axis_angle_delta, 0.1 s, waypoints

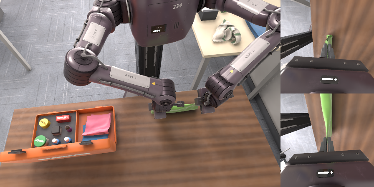R 363 -95 107, -35 5 -94, 93 -12 -35, 3. L 392 113 107, -35 5 -94, 93 -13 -35, 2. Base. Camera 740 -258 939, -49 11 -86, 25 97 -2

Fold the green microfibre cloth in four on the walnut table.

right position: 2.2 -0.6 -0.6; rotation: -0.03 -1.00 -0.02 0.6; gripper: 0.5
left position: 2.2 -0.6 -0.7; rotation: -0.23 -0.97 -0.02 0.4; gripper: 0.0
base: 0.0 0.0 0.0
